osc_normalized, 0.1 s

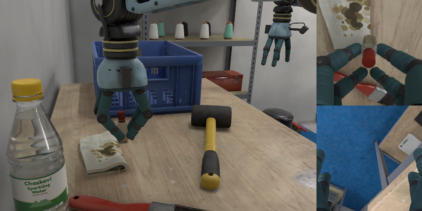R 505 -236 120, 0 0 -100, 0 100 0, 112, tips 19 -66 131, 19 66 131, -19 66 131, -19 -66 131. L 491 519 82, -2 -1 -100, -53 -85 1, 15, tips 18 15 131, 19 -16 131, -19 -10 129, -19 9 129. Camera 119 844 296, 63 -71 -32, -74 -67 2

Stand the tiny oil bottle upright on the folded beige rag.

[0.000, 0.000, 0.000, 0.000, 0.000, 0.000, -1.00, 0.000, 0.000, 0.000, 0.000, 0.000, 0.000, 0.000, 0.000, 0.000, 0.000, 0.000, 0.000, 0.027, 0.020, -0.048, 0.000, 0.000, 0.000, 0.99, 0.000, 0.000, 0.000, 0.000, 0.000, 0.000, 0.000, 0.000, 0.000, 0.000, 0.000, 0.000]
